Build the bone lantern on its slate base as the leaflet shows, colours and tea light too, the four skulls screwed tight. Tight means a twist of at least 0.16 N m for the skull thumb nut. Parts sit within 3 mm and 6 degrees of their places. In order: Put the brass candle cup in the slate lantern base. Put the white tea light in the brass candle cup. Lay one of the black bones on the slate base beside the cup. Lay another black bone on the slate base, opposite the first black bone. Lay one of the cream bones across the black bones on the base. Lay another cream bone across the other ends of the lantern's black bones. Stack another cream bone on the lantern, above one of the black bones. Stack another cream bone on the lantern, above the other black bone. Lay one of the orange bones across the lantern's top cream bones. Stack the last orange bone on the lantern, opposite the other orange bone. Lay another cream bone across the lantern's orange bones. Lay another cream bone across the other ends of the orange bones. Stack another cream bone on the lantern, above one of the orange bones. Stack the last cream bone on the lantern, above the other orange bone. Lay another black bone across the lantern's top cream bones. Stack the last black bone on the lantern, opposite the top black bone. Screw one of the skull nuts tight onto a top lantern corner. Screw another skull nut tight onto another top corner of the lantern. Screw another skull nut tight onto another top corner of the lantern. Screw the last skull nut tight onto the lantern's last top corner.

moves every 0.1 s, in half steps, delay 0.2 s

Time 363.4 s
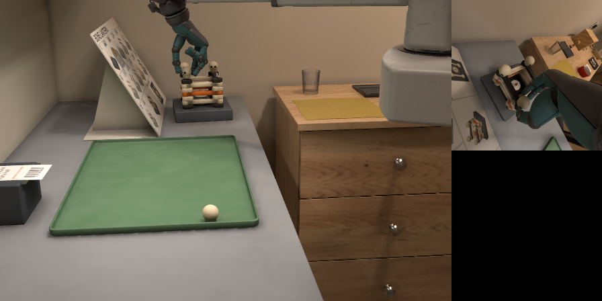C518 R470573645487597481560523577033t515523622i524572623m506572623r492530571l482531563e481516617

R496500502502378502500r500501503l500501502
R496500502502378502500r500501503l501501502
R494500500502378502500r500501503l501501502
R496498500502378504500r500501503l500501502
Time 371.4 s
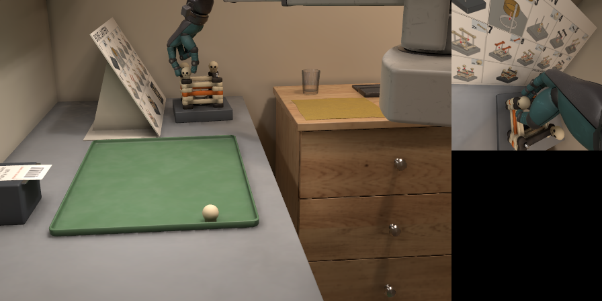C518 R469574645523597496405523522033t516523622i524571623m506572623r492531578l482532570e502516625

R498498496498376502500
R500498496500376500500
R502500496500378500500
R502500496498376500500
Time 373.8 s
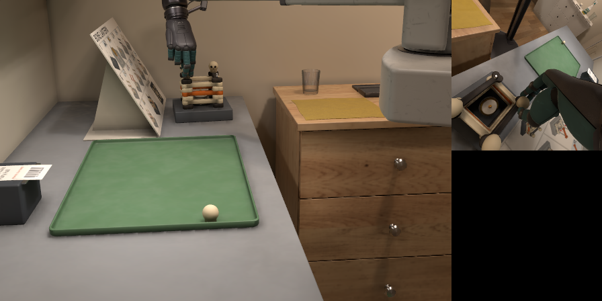C518 R469574644498597523509523403019t514529622i525563623m507564623r492529571l484530562e482517642

R496498502498624502500m500493497r500499496l500500498
R496498504498622502500r500499496l500501498
R498498504500620502500
R500498504500622502500
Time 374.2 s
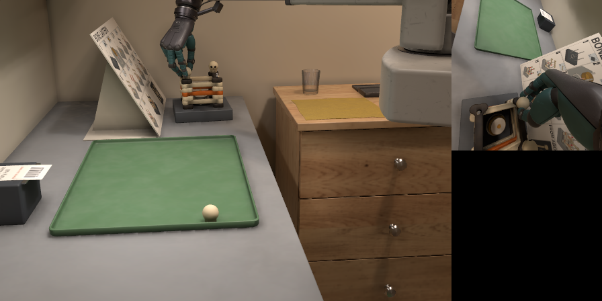C518 R469574645517597515430523433019t514529622i525563623m506563623r492528567l483530558e495517640

R500498504500622502500t504516495r500501498
R500498504500620500500
R502498504500622500500
R504500502502622500500t506515495r499501498
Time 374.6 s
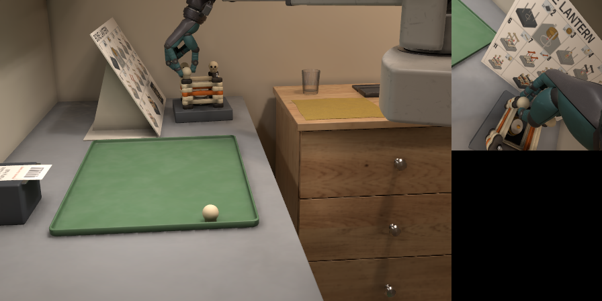C518 R469574645523597496403523513019t513529622i525563623m506564623r492528565l483531557e502517629

R504500502502622500500
R504498500500622500500
R504500498500622498500
R504500498500622498500
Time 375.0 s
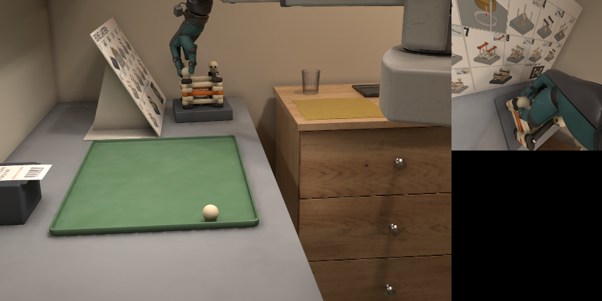C518 R470574646509597478459523588019t514530622i525564623m506564623r492529565l483531557e500517618

R504500498500624498500
R502500496500622496500
R502500496500622496500
R500500494498622498500
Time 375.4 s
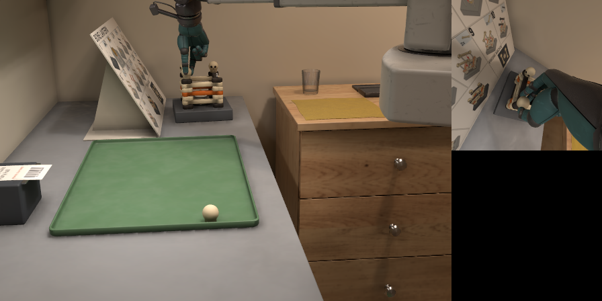C518 R470574645489597480544523587019t515530622i525564623m506564623r492529565l483531557e488517614

R500500494498622498500
R498500496498620496500i497490497r500500498
R498500496496622498500
R498500496496622498500
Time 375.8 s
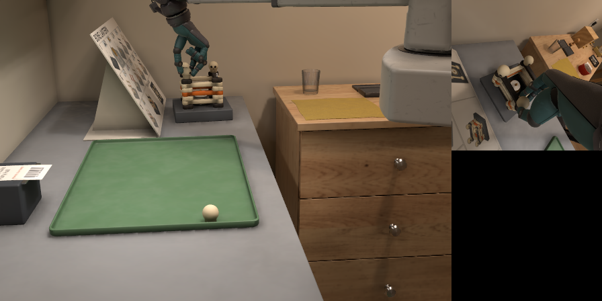C518 R470574645478597494592523531019t515530622i525564623m506564623r492529565l483531557e476517621

R498498496496614498500
R498498498498574498500
R498498500498528500500
R500498500498504500500
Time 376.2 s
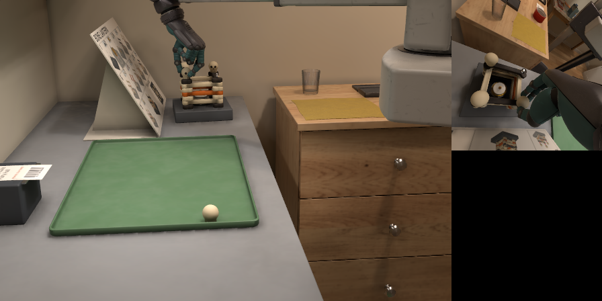C518 R470574645479597510588523459019t516530622i524565623m506563623r492529564l483531557e473517631

hold
Rt501511497i499491498m500495498
Rt500504499i500497499m500498499r500500499l501500500
R500500500500498500500t500499500i500501500m500501500r500500499l501500500
Rr499500500l500500501
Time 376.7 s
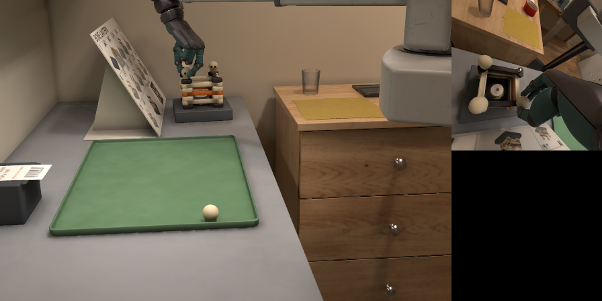C518 R470574644480597510588523458021t516529622i525565623m506564623r492529564l483531557e473517632

R500500502500490500500t500499500i499501500m500501500r499500500l500500501
R500500504500450500500i500501500m500501500r499500500
R500500504502408500500t500497500i500503500m500503500r500500499
R500500504502384500500t500495500i500505500m500507500r500500503l500500504
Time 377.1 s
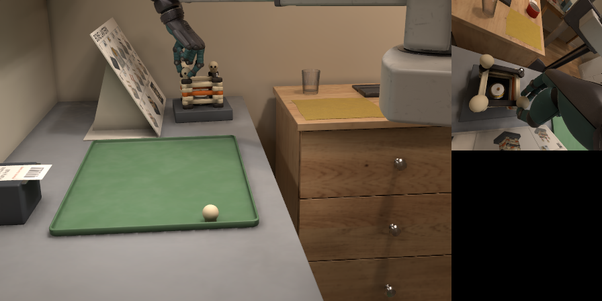C518 R470574645478597504595523480024t516527622i524567623m506566623r492529565l483531557e473517630

R498500504502378500500t499496500m500507500r500501505
R498500504502376500500t499498500m500504500r500501505l500501509
R498500504502376500500l500500505
R496500504502378502500m500499500r500501503l500501508
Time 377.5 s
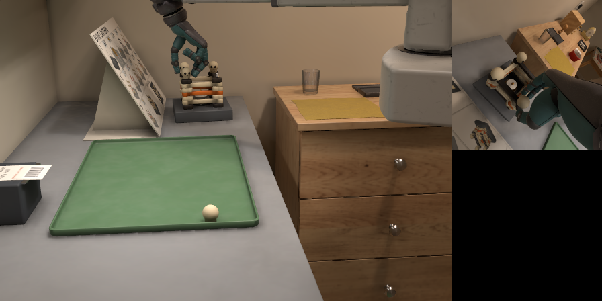C518 R470574645483597485576523561034t515523622i524572623m506572623r492529571l482531563e478517619

R496500504504378502500r500501503
R496500502504378502500r500501503l500501506
R496500500502380502500r500501503
R496500500502376502500r499501503
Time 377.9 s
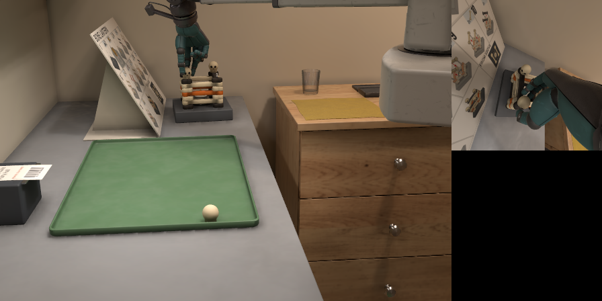C518 R470574645498597477511523597033t515523622i524572623m506572623r492531575l482532568e491517614

R496498500502378502500
R496498500502378504500
R496500500500378504500
R496500498500378502500
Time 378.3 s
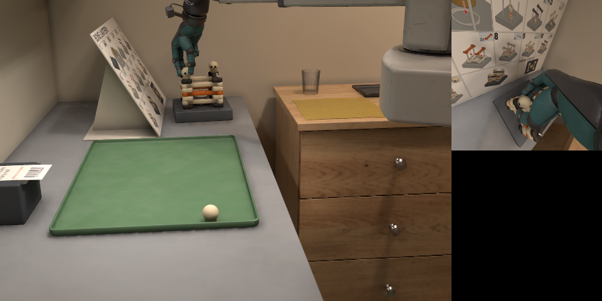C518 R469574645517597484431523568033t515523622i524572623m506572623r491532578l481532570e501517619

R496500496500378502500
R498498498500378502500
R500500498498376502500
R500500498498378500500
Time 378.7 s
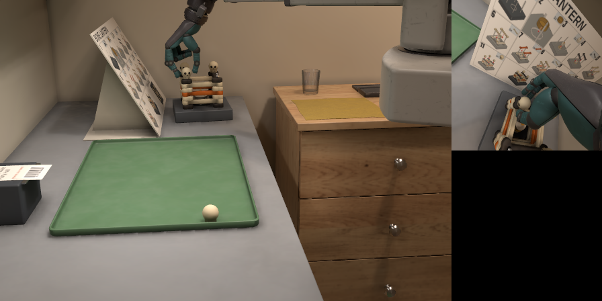C518 R469574645522597506405523478033t515523622i524572623m506572623r491532578l481532570e501517631

R500500496500378500500
R500500496500378500500
R502500498498378498500
R504500498498376498500
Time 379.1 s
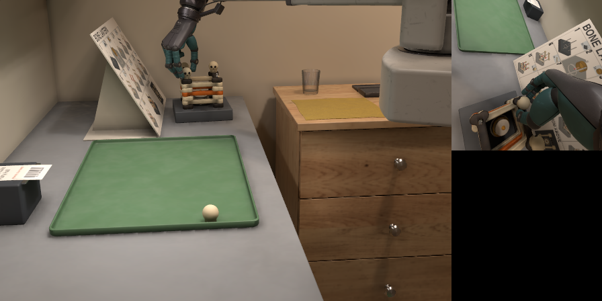C518 R469574645509597521458523412033t515523622i524572623m506572623r491532578l481532570e492517641

R504500500500378498500
R502500500500378498500
R502500502500386498500t500502500i500498500m500498500
R500500500500428498500t500505500i500495500m500495500
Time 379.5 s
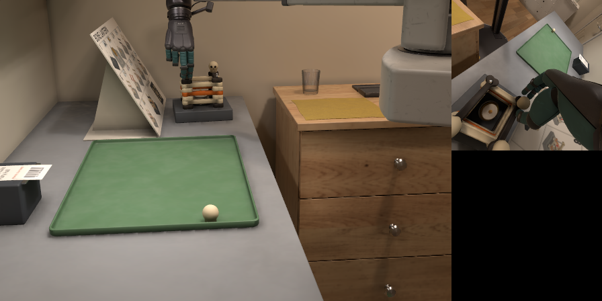C518 R470574645489597520542523412033t515523622i524572623m506571623r491532578l481532570e480517641

hold
Rt500505500i500495500m500495500
Rt500504500i500495500m500495500
Rt500499500i500495500m500495500
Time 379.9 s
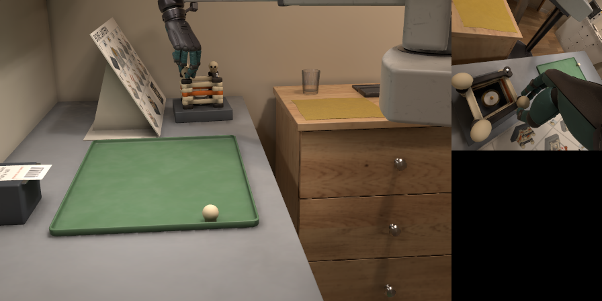C518 R469574645485597517560523423024t515527622i524567623m506567623r491532578l481532570e476517638

Ri500499500m500495500
R500500500t500508498i499496499m500497499
R500500500500502500500t502521493i498490498m500493496r501499496l501500497
Rt503529489i498485496m499487494l502499496
R498500500500508500500m499487494r500499496
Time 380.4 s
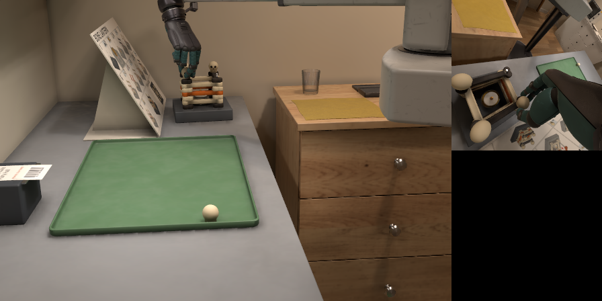C518 R470574644486597518559523423021t515528622i524564623m506563623r491531577l481532570e476517638

R498500500500546500500t503528489i497485496m499486494r500499496l502500496
R496498500500588500500i497485496r500499496l502500496
R496498500498610500500t504529488i497484496r500499496
R496500500498616500500t504531486i497482495m500485493r500499496l501499496
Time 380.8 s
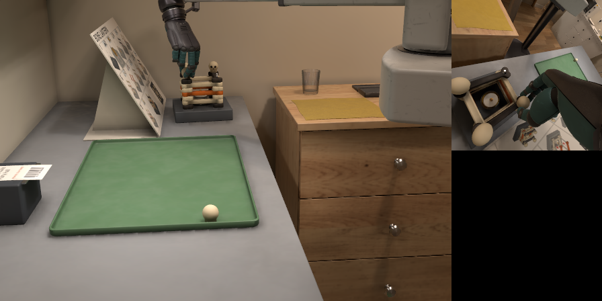C518 R469574645493597522531523408019t515529622i524564623m506563623r492530573l483531564e479517641

R496500500498618502500r500499496l500499496
R496498502498616502500t505531486i497484495r500499496
R496498504498618502500r500499496l500500498
R496500504500618502500t506531486r500500496l501501498
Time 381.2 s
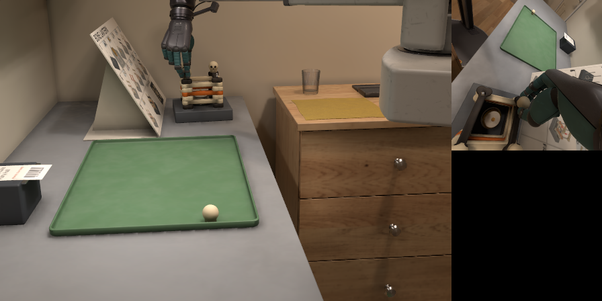C518 R469575645509597521461523411018t513529622i524563623m506563623r492529569l483530560e491517642

R498500504500618502500
R498498504500616502500
R500500504500616502500t506530486i497483495r500500497
R500500502500616500500
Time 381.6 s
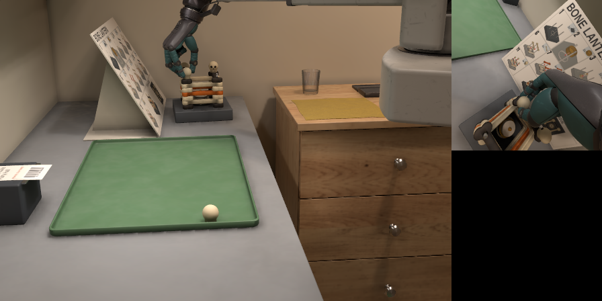C518 R469575645522597506407523472018t514530622i524563623m507563623r492529566l483531557e501517634

R502500502500616500500
R502500502500616500500
R502500502502616500500t508530486m499483492
R502500502502614500500
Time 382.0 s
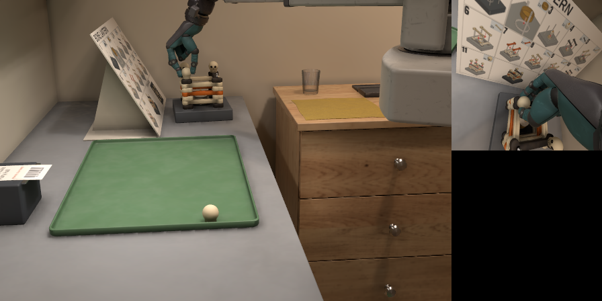C518 R469575645518597485423523560018t512531621i525563623m507564623r492529564l483531557e502517622

R502500500502596500500t511530486m498482492
R502500500500578498500
R504500500500570498500t514529486m498481491
R502500500500568498500
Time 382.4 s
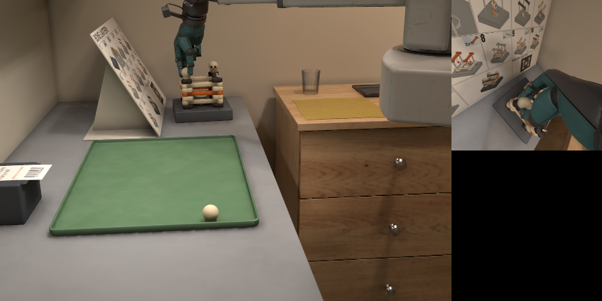C518 R469575645504597478481523595017t509531621i525563623m506564623r492529564l483531557e496517615

R502500500500568498500t516529487i496483495
R502498498500568498500
R502500498500568498500
R500500498498566498500
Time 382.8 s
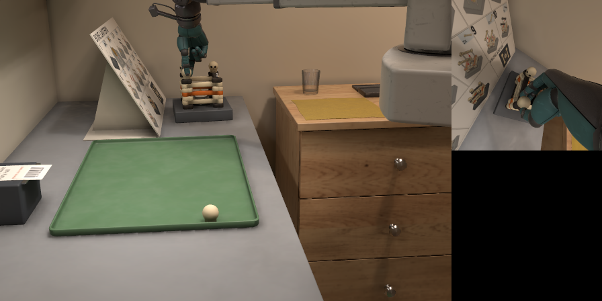C518 R470575645494597478523523595017t510531621i526563623m508564623r492529564l483531557e489517613

R500500498498566498500t516529486i495482494m497481491
R500500498498568500500
R502500498498568500500t517529485
R502500498498568498500t518530485m500483492
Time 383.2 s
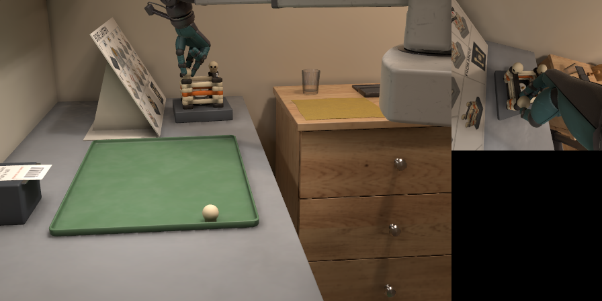C518 R470575645483597484569523569016t510532621i525563623m505564623r492529564l483531557e482517616

R500498498498570498500
R500498498498566498500i495480494m501486494
R498498502500542498500
Rt519528486i495477493
